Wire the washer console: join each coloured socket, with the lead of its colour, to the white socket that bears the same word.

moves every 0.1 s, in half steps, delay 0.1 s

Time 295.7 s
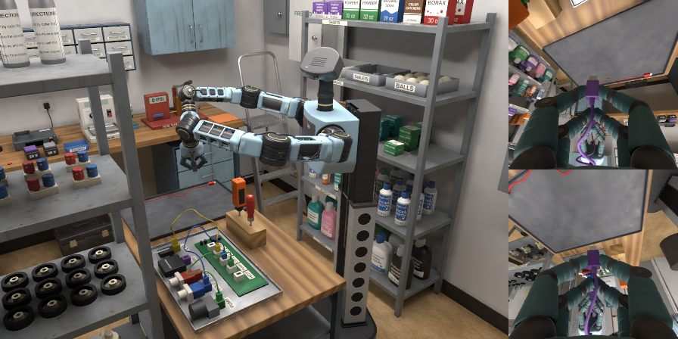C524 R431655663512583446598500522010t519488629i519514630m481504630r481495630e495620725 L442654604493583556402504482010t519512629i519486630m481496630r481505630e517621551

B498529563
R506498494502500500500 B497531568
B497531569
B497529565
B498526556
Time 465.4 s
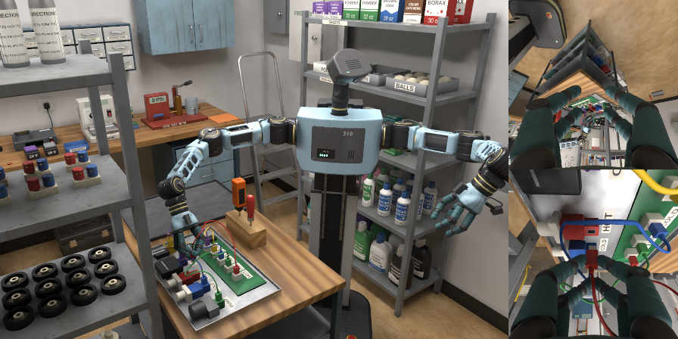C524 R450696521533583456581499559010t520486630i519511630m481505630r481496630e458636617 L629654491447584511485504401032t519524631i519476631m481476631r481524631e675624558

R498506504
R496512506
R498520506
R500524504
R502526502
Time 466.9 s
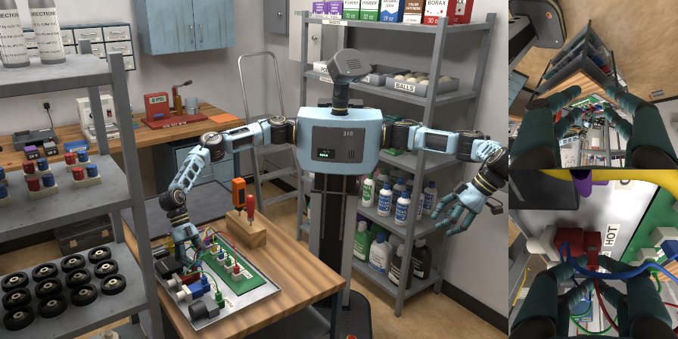C524 R450706520533583456581499559010t519487629i519512631m481505630r481496630e459640614 L629654491446584511485504401032t519524631i519476631m481476631r481524631e675624558

hold
hold
R500508502t500533478i500453457m500458456r500542456
R500514500t500534476i500452454m500457453r500544453
R502520500i500451453m500456452r500544452
R502524500
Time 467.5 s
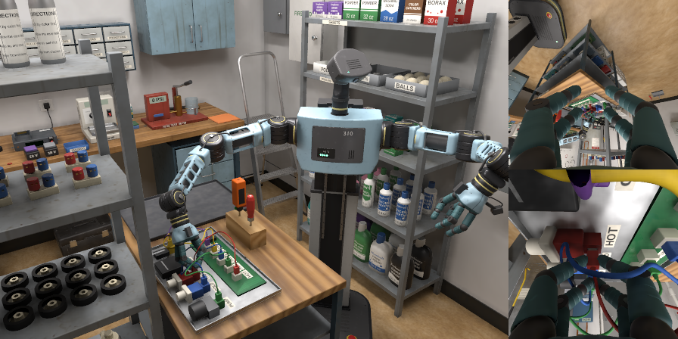C524 R450707520533583456581499559009t519487629i519512631m481504630r481496630e459641613 L629654491446584511485504401032t519524631i519476631m481476631r481524631e675624558

R502526500
hold
R502518500
hold
R500518500500500500500
hold
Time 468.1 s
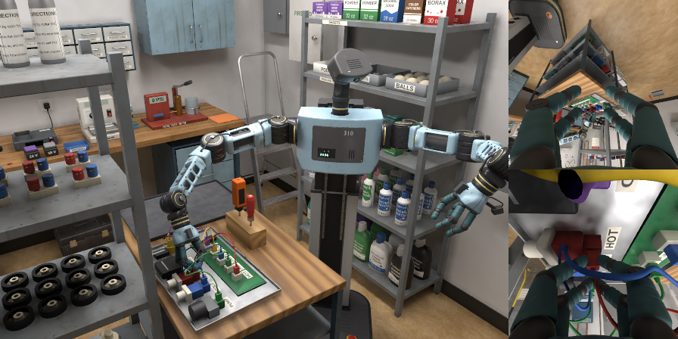C524 R450708520533584456581500559009t518487629i519512631m481504630r481496630e460641612 L629654491446584511485504401032t519524631i519476631m481476631r481524631e674624558

hold
R500512502
R500506502
R500498502
R498490504
R498490504
R500490504
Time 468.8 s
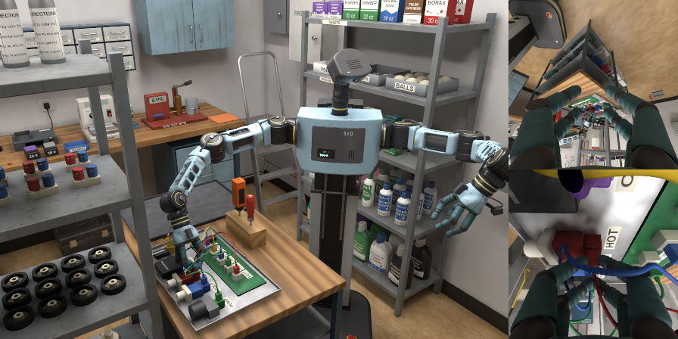C524 R450708520533584457581499559009t519487629i519513631m481504630r481496630e459641613 L629654491447584511486504401032t519524631i519476631m481476631r481524631e674624558

R500490504
hold
hold
R500506502
R500518502
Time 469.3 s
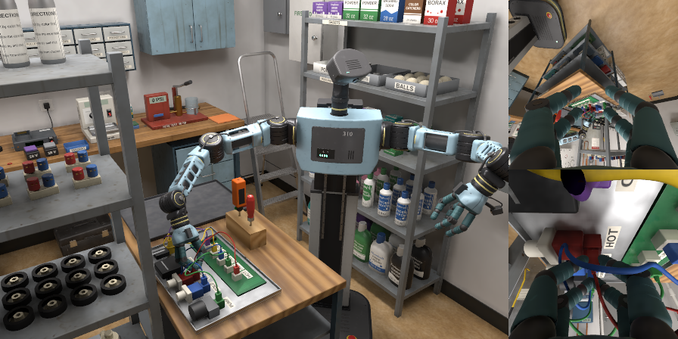C524 R450708520533584456581499559009t519487629i519513631m481504630r481496630e459641614 L628654490447584511486504401032t519524631i519476631m481476631r481524631e675624558

R502520502
R500518502
R500510502
R500502504i500451453m500457453r500543453
R500500504t500525486i500460469m500466470r500534470
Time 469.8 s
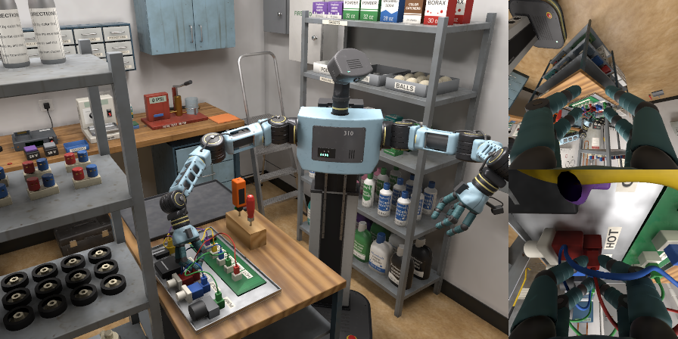C524 R450708520533583456581500559009t519487629i519513631m481504630r481496630e459641613 L629654491446584511485504401032t519524631i519476631m481476631r481524631e674624558

R500498504t500506498i500485492m500493493r500507493
R500498504t500491502i500508500m500516501r500483501
Rt500488502i500512500m500519501r500481501
Rt500488502i500513501m500517503
R500498504t500494501i500508500r500490501
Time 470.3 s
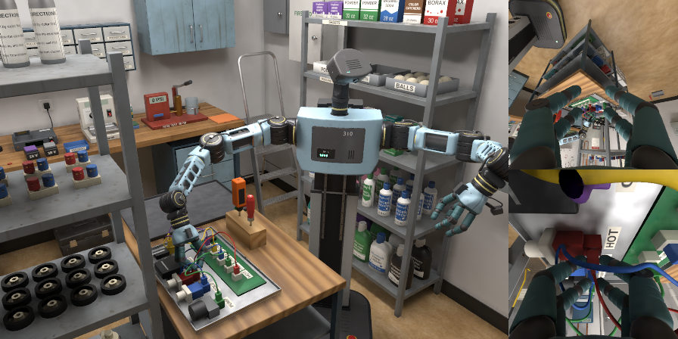C524 R450708520533584456581499559021t519481630i519518631m481514630r481486630e459641614 L629654491447584511486504401032t519524631i519476631m481476631r481524631e675624558

R500494506t500499500i500502500
R498486508t500495500i500505500m500508500r500492501
R494476516t500490500i500510500m500514500r500487501
R488464524t500490500i500510500m500514499r500489500
R486450532m500512499
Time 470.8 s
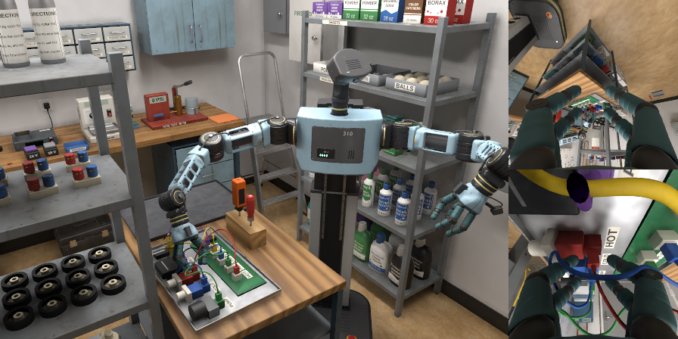C524 R449706521533584456581500559041t519471631i519528631m481528631r481472631e458640615 L629654491447584511485504401032t519524631i519476631m481476631r481524631e675624558

R482438540m500507499
R480428544m500503500
R478422546m500499500r500499500
R476422546m500498500
R476426542m500497500
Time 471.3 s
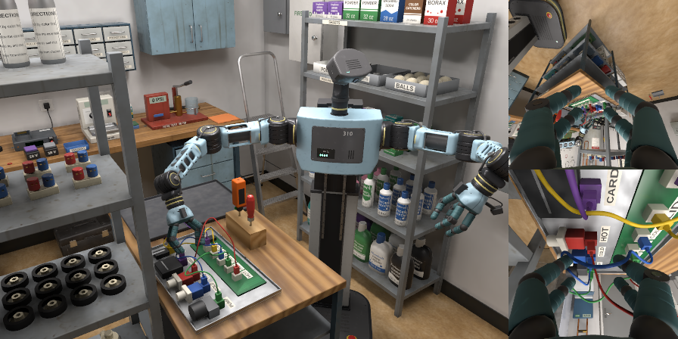C524 R445695529532584456581500559054t519465631i519535631m481539631r481465631e455636625 L629654491447584511485504401032t519524631i519476631m481476631r481524631e675624558

R482440534
R488458524
R494478514
hold
R500496502
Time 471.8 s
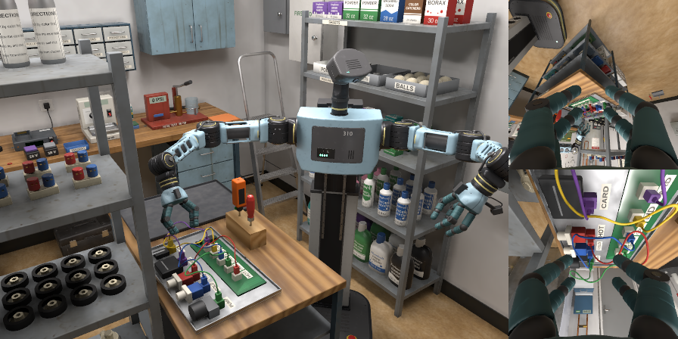C524 R441681536533584456581500559054t519465631i519535631m481536631r481465631e454633631 L629654491447584511485504401032t519524631i519476631m481476631r481524631e675624558

hold
R502498502
hold
hold
R494500512t500505500i500495500m500495500r500505500
R484502524t500503500i500498500m500498500r500502500
